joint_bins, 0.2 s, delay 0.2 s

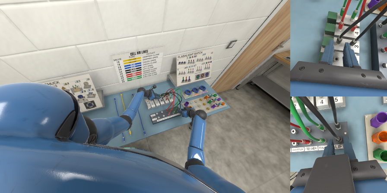R joints 0 8 88 27 -71 -48, 582 -123 947, 42 42 -80, 70 -71 0, 26. L joints 3 20 64 45 -59 111, 661 115 939, 48 -58 -66, -77 -64 0, 26. Torso joints 818. Base. Head 22 55. Camera 99 27 1733, 53 21 -82, 37 -93 0

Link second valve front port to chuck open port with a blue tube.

127 113 158 125 114 136 122 137 122 145 115 111 113 72 128 128 128 128 128 128
